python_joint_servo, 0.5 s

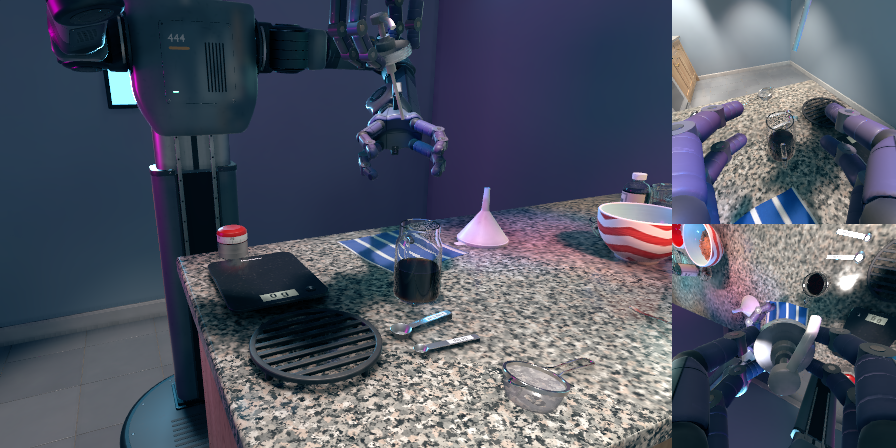R joints 99 2 -75 50 -72 95 -52, 620 204 401, -14 38 -91, 22 -89 -40, 57, tips 23 -37 175, 22 38 176, -22 35 175, -22 -35 175. L joints 82 106 -113 131 -59 -7 -141, 578 276 216, 87 -37 -32, -41 -91 -5, 96, tips 22 58 176, 22 -58 176, -22 -58 176, -22 58 176. Torso joints 735. Camera 1281 -185 352, -87 40 -29, 42 91 0
right.servo_j([1.721, 0.038, -1.308, 0.874, -1.262, 1.657, -0.899])
right.gripper.move(0.057)
right.move_thumb(0.023, -0.037, 0.175)
right.move_index(0.022, 0.038, 0.176)
right.move_middle(-0.022, 0.035, 0.175)
right.move_ring(-0.022, -0.035, 0.175)
left.servo_j([1.439, 1.854, -1.965, 2.294, -1.029, -0.122, -2.464])
left.gripper.move(0.096)
left.move_thumb(0.022, 0.058, 0.176)
left.move_index(0.022, -0.058, 0.176)
left.move_middle(-0.022, -0.058, 0.176)
left.move_ring(-0.022, 0.058, 0.176)
torso.move(0.735)

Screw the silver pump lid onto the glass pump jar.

right.servo_j([1.792, -0.025, -1.345, 0.741, -1.334, 1.761, -1.537])
right.gripper.move(0.042)
right.move_thumb(0.022, -0.009, 0.166)
right.move_index(0.022, -0.004, 0.159)
right.move_middle(-0.022, -0.003, 0.160)
right.move_ring(-0.022, 0.003, 0.160)
left.servo_j([1.298, 1.641, -2.077, 2.197, -1.121, -0.540, -2.334])
left.gripper.move(0.098)
left.move_thumb(0.022, 0.059, 0.176)
left.move_index(0.022, -0.059, 0.176)
left.move_middle(-0.022, -0.059, 0.176)
